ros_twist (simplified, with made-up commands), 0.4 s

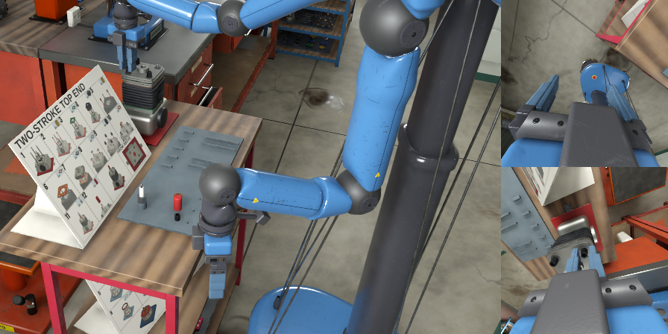R 675 -369 1018, 0 1 -100, 94 -35 0, 19. L 347 347 940, 0 0 -100, 17 -99 0, 94. Base. Camera 309 1145 1775, -1 -81 -58, -100 -4 8

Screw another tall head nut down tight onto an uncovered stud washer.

right_twist: {linear: {x: -0.001, y: 0.000, z: 0.001}, angular: {x: -0.01, y: 0.00, z: 1.87}}
right_gripper: {position: 0.000}
left_twist: {linear: {x: 0.000, y: 0.000, z: 0.000}, angular: {x: 0.00, y: 0.00, z: 0.00}}
left_gripper: {position: 0.094}
cmd_vel: {linear: {x: 0.000, y: 0.000}, angular: {z: 0.000}}
